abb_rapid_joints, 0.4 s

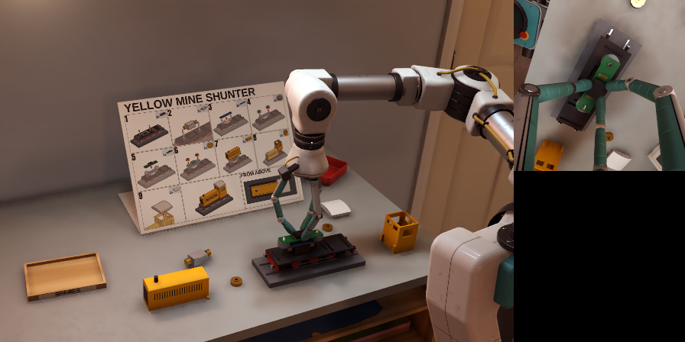R joints 108 24 -92 95 -80 92 -99, 496 18 92, -1 0 -100, 99 -16 -1, 20, tips 0 -18 199, 13 9 199, -11 9 199. Torso joints 264. Camera -419 768 878, 72 -50 -48, -54 -84 5
MoveAbsJ [107.5,23.7,-92.0,95.2,-79.7,91.8,-99.5], vmax, fine, tool0;
g_MoveTo 19.8;
Set_thumb [0.0,-18.4,199.3];
Set_index [13.3,9.0,198.5];
Set_middle [-11.5,8.8,198.6];
Set_torso [263.6];

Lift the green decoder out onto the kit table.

MoveAbsJ [108.8,22.0,-90.9,89.6,-78.6,94.0,-103.0], vmax, fine, tool0;
g_MoveTo 4.6;
Set_thumb [0.0,-12.4,197.7];
Set_index [10.7,6.1,197.6];
Set_middle [-9.5,5.2,197.4];
